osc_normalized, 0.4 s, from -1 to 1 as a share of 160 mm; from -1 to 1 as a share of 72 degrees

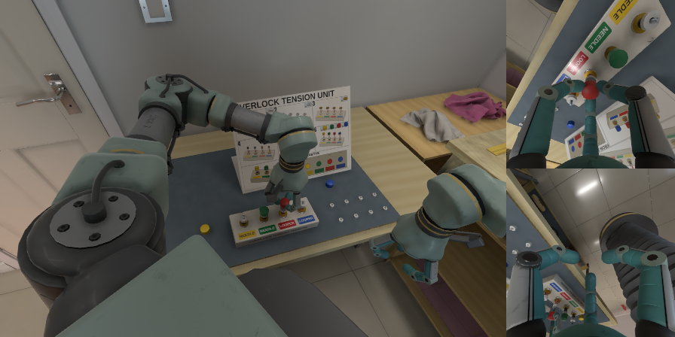R 464 1 137, 0 0 -100, -99 -12 0, 36, tips 0 -26 132, 23 13 133, -23 13 133. L 416 288 109, 0 0 -100, -69 72 0, 21, tips 0 19 146, 17 -9 146, -16 -9 146. Base. Head 47 46. Camera 81 61 664, 47 50 -73, 73 -68 0

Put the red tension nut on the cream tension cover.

[0.000, 0.000, 0.000, 0.000, 0.000, 0.000, 0.49, 0.000, 0.000, 0.000, 0.000, 0.000, 0.000, 0.000, 0.000, 0.000, 0.001, -0.002, -0.053, 0.000, 0.000, 0.000, 0.91, 0.000, 0.000, 0.000, 0.000, 0.000, 0.000, 0.000, 0.000, 0.000, 0.000, 0.000, 0.000, 0.000, 0.000]
